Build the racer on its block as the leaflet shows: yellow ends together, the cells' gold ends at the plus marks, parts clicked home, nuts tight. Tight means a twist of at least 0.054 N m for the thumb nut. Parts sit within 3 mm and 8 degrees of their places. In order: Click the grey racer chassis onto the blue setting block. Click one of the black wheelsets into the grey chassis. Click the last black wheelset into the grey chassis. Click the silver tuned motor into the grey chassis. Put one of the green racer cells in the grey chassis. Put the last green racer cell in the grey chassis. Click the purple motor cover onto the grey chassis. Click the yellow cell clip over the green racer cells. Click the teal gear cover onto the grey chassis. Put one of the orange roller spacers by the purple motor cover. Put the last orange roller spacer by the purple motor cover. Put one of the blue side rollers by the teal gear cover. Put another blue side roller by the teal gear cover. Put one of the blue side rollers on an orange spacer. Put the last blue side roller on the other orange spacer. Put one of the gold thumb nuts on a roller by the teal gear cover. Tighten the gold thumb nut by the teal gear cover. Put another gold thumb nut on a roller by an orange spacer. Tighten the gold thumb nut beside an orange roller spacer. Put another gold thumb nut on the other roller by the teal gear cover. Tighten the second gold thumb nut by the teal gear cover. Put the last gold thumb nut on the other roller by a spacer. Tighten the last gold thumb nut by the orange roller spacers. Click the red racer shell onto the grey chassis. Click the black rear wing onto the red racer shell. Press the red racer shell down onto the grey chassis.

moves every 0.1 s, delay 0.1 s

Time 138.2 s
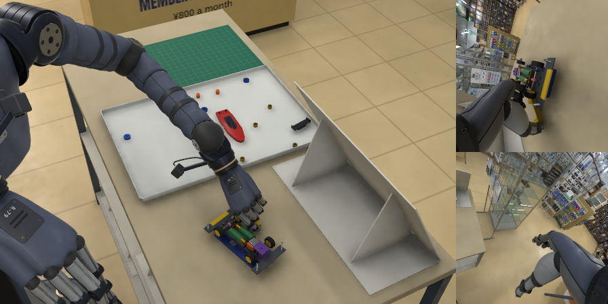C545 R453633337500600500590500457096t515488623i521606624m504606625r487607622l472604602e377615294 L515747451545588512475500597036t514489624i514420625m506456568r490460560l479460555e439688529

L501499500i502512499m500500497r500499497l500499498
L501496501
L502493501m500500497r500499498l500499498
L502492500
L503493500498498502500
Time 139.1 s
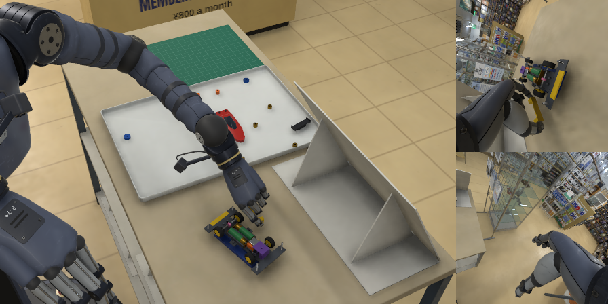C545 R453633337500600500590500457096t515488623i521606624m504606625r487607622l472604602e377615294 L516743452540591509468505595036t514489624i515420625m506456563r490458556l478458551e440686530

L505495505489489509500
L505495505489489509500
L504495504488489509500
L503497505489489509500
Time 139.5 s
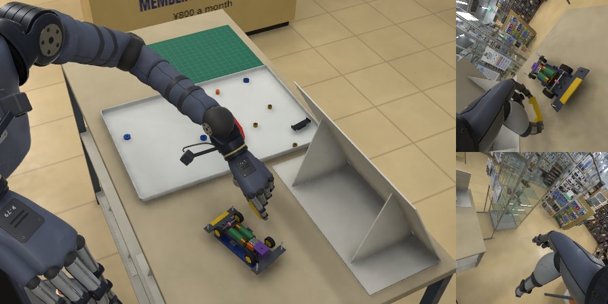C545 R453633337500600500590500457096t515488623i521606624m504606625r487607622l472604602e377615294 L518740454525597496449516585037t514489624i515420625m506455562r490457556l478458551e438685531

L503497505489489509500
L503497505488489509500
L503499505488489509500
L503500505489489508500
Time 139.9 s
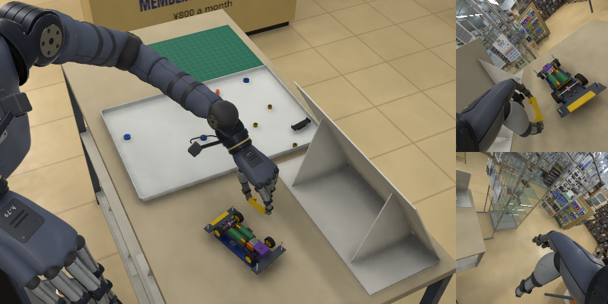C545 R453633337500600500590500457096t515488623i521606624m504606625r487607622l472604602e377615294 L519739456513598482434522572037t514489624i515420625m506455562r490457556l478458551e437686532

L503499505489489508500
L502500505489489509500
L502501505489489509500
L502502505489489509500
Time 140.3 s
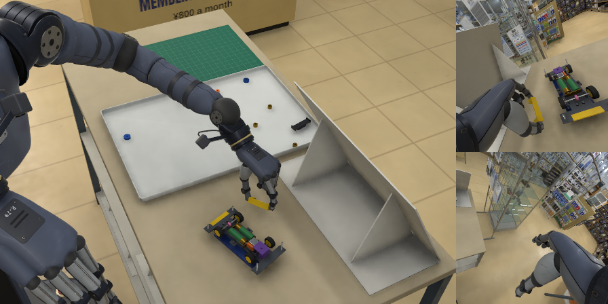C545 R453633337500600500590500457096t515488623i521606624m504606625r487607622l472604602e377615294 L520739457506595469422523558037t514489624i515420625m506455562r490457556l478458551e435687532

L502502505489489509500
L501503505488489509500
L501503505488489509500
L501504505489489509500
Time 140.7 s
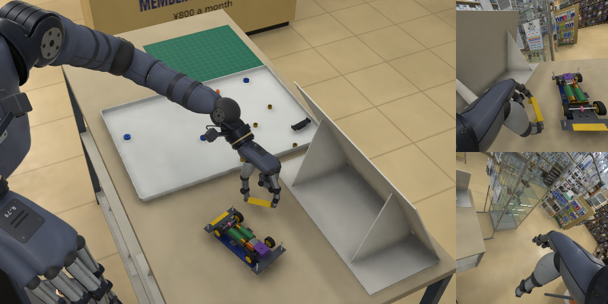C545 R453633337500600500590500457096t515488623i521606624m504606625r487607622l472604602e377615294 L520740459499587451409520537037t514489624i515420625m506455562r490457556l478458551e431690531

L501505505489489509500
L500506505489489509500
L500506505489489509500
L500507505489488509500
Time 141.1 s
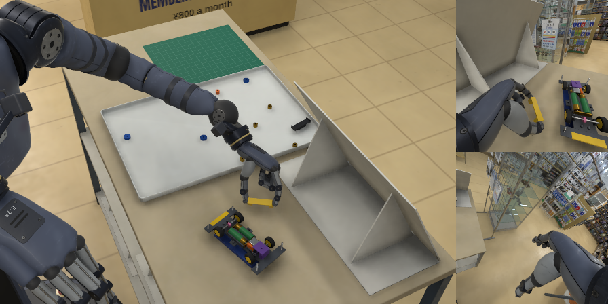C545 R453633337500600500590500457096t515488623i521606624m504606625r487607622l472604602e377615294 L520742460497578437402511519037t514489624i515420625m506455562r490457556l478458551e428693529

L500507505489489508500
L500506504491491507500
L499505503493494505500
L500504501
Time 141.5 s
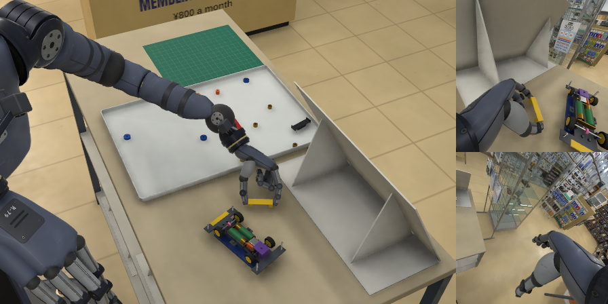C545 R453633337500600500590500457096t515488623i521606624m504606625r487607622l472604602e377615294 L520744462498568427400502505037t514489624i515420625m506455562r490457556l478458551e425695528

L500505500499499501500
L500505500
L500504500
hold
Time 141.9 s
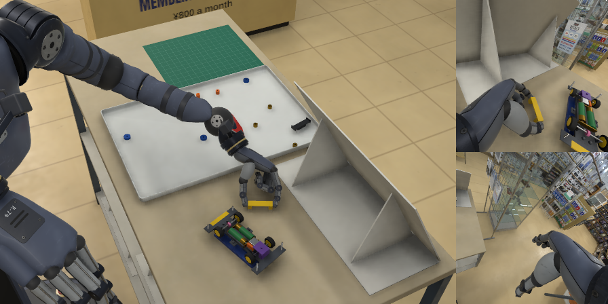C545 R453633337500600500590500457096t515488623i521606624m504606625r487607622l472604602e377615294 L520746462499565424400500502037t514489624i515420625m506455562r490457556l478458551e424697527

Lt501491499i500509499
Lt500497500i500503500
Lt500501500i500499500
Lt500502500i501498500
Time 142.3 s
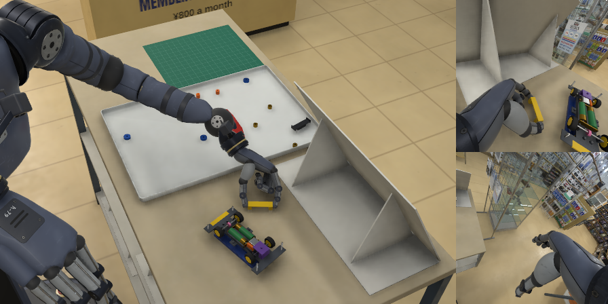C545 R453633337500600500590500457096t515488623i521606624m504606625r487607622l472604602e377615294 L520746462499565424400500502038t514490624i515420625m506455562r490457556l478458551e424697526

Lt500503500i500497500
Lt500504500i500496500
Li500494500m500501505r500502504l501502502
Lt501501500i500496500m500502507r500501503l500501503
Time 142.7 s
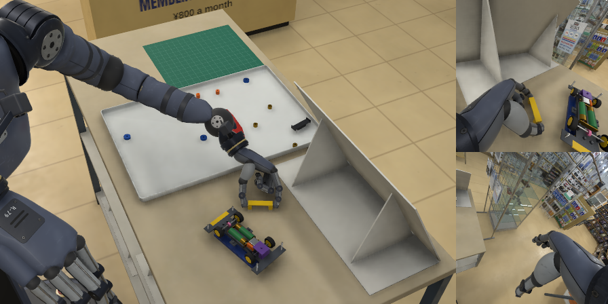C545 R453633337500600500590500457096t515488623i521606624m504606625r487607622l472604602e377615294 L520746462499565424400500502043t514494624i515416625m506455563r490457556l478458551e424697526

Lm500501508r500502507l501502506
Lm500500506r500500504
Lm500500505r500500503l500500503
Lr500500502l500500502
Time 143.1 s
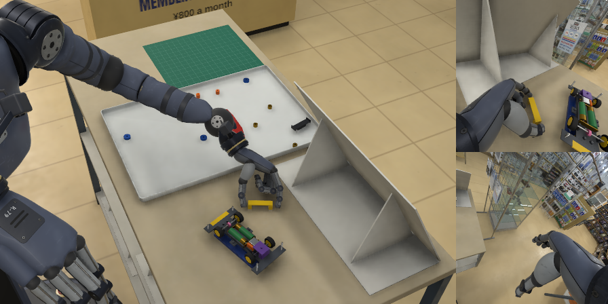C545 R453633337500600500590500457096t515488623i521606624m504606625r487607622l472604602e377615294 L520746462499565424400500502045t515494624i515413625m506456571r490459562l479461557e424697526

Lr500500502
Lr500500502
Lr500500502l501500501
Lr500501501
Lr500501501
L500500500501500500500
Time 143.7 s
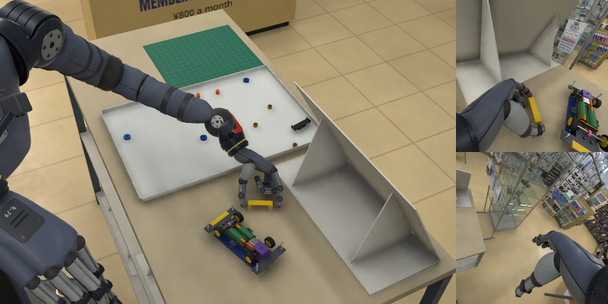C545 R453633337500600500590500457096t515488623i521606624m504606625r487607622l472604602e377615294 L520746462499565424400500502044t515494624i515413625m506456574r490459565l479461559e424697526

L500499500504500500500
L500498499508500499500e504493506
L499497498513500500500
L499497498517501500500
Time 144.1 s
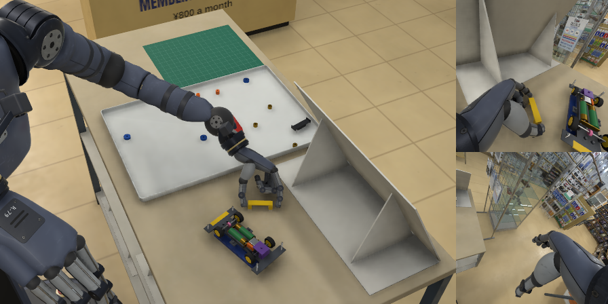C545 R453633337500600500590500457096t515488623i521606624m504606625r487607622l472604602e377614294 L520746462499572430400500502044t515494624i515413625m506456574r490460566l479461559e426694529

L500496498519501499500
L500497498519500499500
L500497498519500500500
L500498498519500500500
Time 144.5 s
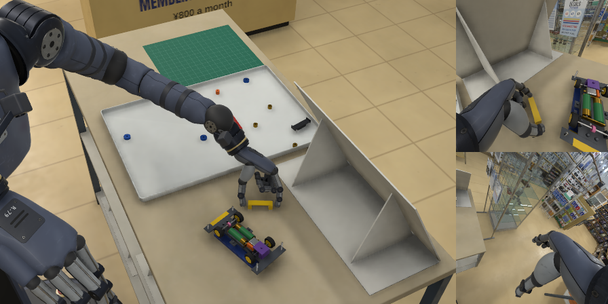C545 R453633337500600500590500457096t515488623i521606624m504606625r487607622l472604602e377614294 L520745462499588452400500502044t515494624i515413625m506456574r490460566l479461559e428695527

L500499497519500499500
L500500497520501499500
L500500498520501500500
L500500498518500500500
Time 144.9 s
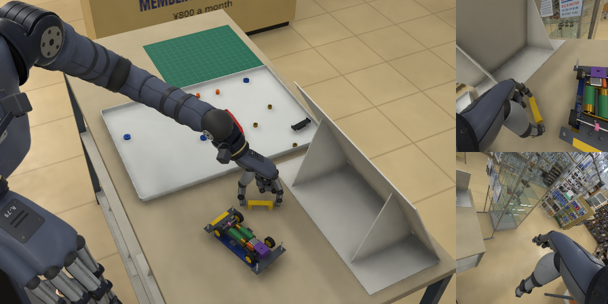C545 R453633337500600500590500457096t515488623i521606624m504606625r487607622l472604602e377614294 L520745462500598480400500503044t515494624i515413625m506456574r490460566l479461559e433697522

L500501498515500500500
L500501498511500500500
L500500499506500500500
L499500500
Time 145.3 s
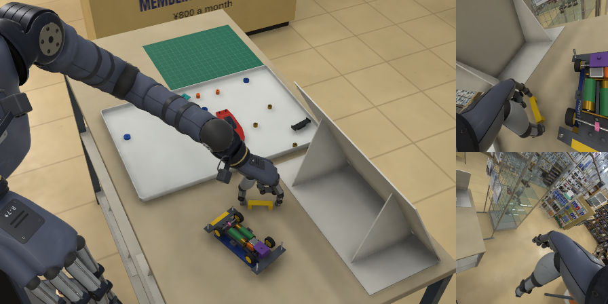C545 R453633337500600500590500457096t515488623i521606624m504606625r487607622l472604602e377614294 L520746462500600499400500503044t515494624i515413625m506456574r490460566l479461559e436698518

hold
hold
Lt500496500i500504500
Lt500495500i500505500
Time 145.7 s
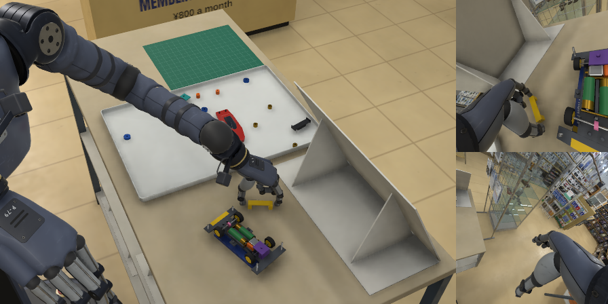C545 R453633337500600500590500457096t515488623i521606624m504606625r487607622l472604602e377614294 L520746462500600500400500503043t515493624i515413625m506456574r490460566l479461559e436698518

Lt500495500i500505500
Lt500495500i500505500
L500500500t500496500i500505500
Lt500498500i500503500
Lt500494500i500507500m500500498r500500498l500500499
Lt501489499i501511499m500500497r500500497l500500497
Lm500500497l501500497
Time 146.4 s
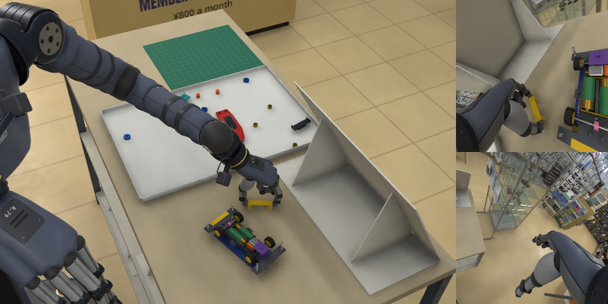C545 R453633337500600500590500457096t515488623i521606624m504606625r487607622l472604602e377614294 L520746462500600500400500503036t515489624i515419626m506456572r490460564l479461558e436698518

Lt501487499i501512499m500500497r500500497
Lm500500497r500500497l501499498
Lm500500497l500500498
Lm500500497r500500497l500500498
Lm500500497l500500498
